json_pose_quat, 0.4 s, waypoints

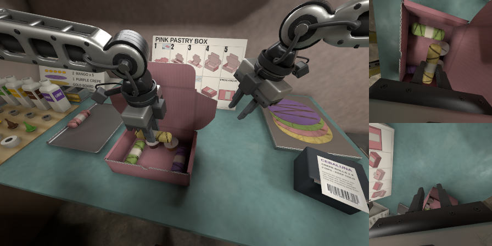R 461 -72 161, 17 25 -95, -76 -59 -29, 32. L 373 150 114, 12 0 -99, 99 -1 12, 27. Base. Camera 123 15 390, 74 14 -66, 18 -98 0
{"right": {"position": [0.461, -0.072, 0.161], "rotation": [0.153, -0.890, 0.429, -0.023], "gripper": 0.032}, "left": {"position": [0.373, 0.150, 0.114], "rotation": [0.042, 0.708, 0.704, 0.045], "gripper": 0.027}, "base": [0.000, 0.000, 0.000]}

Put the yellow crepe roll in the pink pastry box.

{"left": {"position": [0.373, 0.150, 0.086], "rotation": [0.044, 0.707, 0.704, 0.043], "gripper": 0.026}}
